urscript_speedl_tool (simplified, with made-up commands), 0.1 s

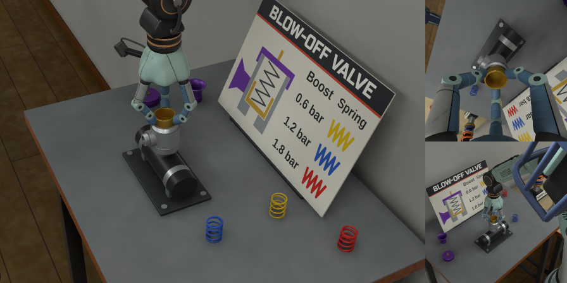R -57 697 926, 1 100 0, 83 -1 55, 35, tips 0 -26 145, 22 13 145, -22 12 145. Base. Camera 857, 3 63 77, 100 -5 0

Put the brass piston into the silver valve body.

speedl(in_tool([-0.005, 0.003, 0.005, 0.00, 0.00, 0.00]), a=5)
rq_move(219)
set_thumb([0.000, 0.000, 0.000])
set_index([0.000, 0.000, 0.000])
set_middle([0.000, 0.000, 0.000])
set_base([0.000, 0.000, 0.00])
